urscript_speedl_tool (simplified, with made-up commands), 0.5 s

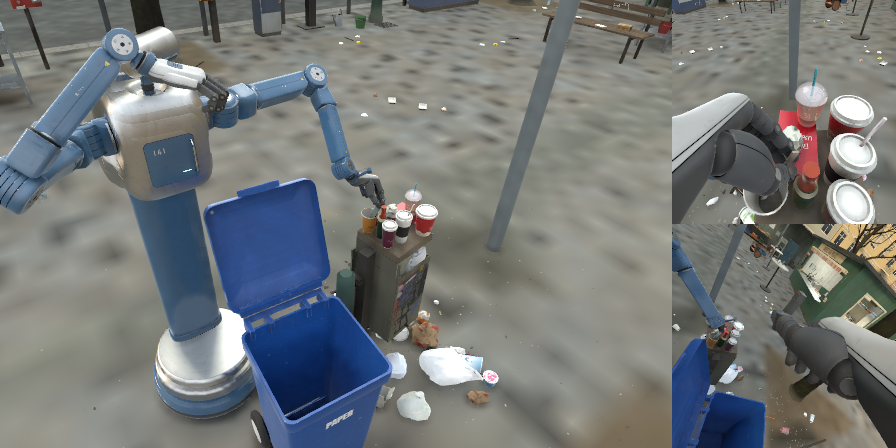R -384 575 1256, 20 98 6, 94 -20 26, 0, tips 91 135 113, 32 103 144, 7 107 152, -18 99 145, -44 88 125. L 232 1219 1734, 43 86 -28, -43 -7 -90, 0, tips 21 -56 176, 34 -74 178, 9 -77 177, -14 -57 88, -30 -56 79. Camera 2369, 1 61 79, 100 -2 0

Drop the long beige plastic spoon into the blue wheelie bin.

right: speedl(in_tool([0.000, 0.000, 0.000, 0.00, 0.00, 0.00]), a=5)
right: rq_move(255)
right: set_thumb([0.000, 0.000, 0.000])
right: set_index([0.000, 0.000, 0.000])
right: set_middle([0.000, 0.000, 0.000])
right: set_ring([0.000, 0.000, 0.000])
right: set_little([0.000, 0.000, 0.000])
left: speedl(in_tool([0.100, 0.005, -0.108, 0.00, 0.00, 0.00]), a=5)
left: rq_move(255)
left: set_thumb([0.000, 0.000, 0.000])
left: set_index([0.000, 0.000, 0.000])
left: set_middle([0.000, 0.000, 0.000])
left: set_ring([-0.001, -0.003, -0.011])
left: set_little([-0.003, -0.004, -0.009])
